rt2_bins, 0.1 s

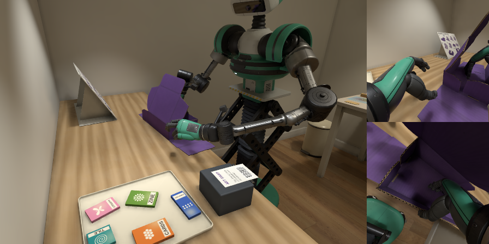R 411 -66 36, -33 -3 -94, 94 5 -34, 78, tips 19 11 125, 21 105 125, 4 105 125, -12 107 121, -28 103 103. L 521 159 83, 2 -77 -64, -81 36 -47, 68, tips 15 -6 124, 23 -89 125, 6 -89 125, -10 -40 66, -22 -39 60. Base. Camera 857 893 475, -40 -83 -39, -90 43 1

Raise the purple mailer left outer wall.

0 128 128 128 128 128 128 43 128 128 128 128 128 128 128 128 128 128 128 128 128 128 128 126 126 130 122 136 137 75 128 128 128 128 128 128 128 128 128 128 128 128 128 128 128 128 128 128
